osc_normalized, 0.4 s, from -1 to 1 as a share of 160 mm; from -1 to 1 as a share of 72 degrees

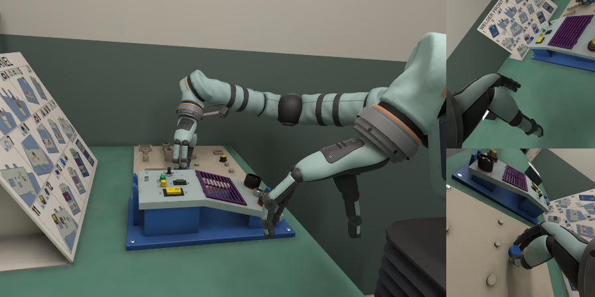R 635 -300 15, 0 0 -100, 40 92 0, 17, tips 13 24 104, 20 54 105, 5 54 105. L 503 132 104, 0 0 -100, -99 15 0, 81, tips 13 10 103, 17 -88 105, 3 -88 105. Base. Camera 661 447 294, -15 -94 -29, -99 13 7

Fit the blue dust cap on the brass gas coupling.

[0.000, -0.001, 0.038, 0.000, 0.000, 0.000, 0.97, 0.001, 0.015, -0.006, -0.004, -0.022, -0.006, 0.002, -0.023, -0.004, 0.000, 0.000, 0.000, 0.000, 0.000, 0.000, -1.00, 0.000, 0.000, 0.000, 0.000, 0.000, 0.000, 0.000, 0.000, 0.000, 0.000, 0.000, 0.000]
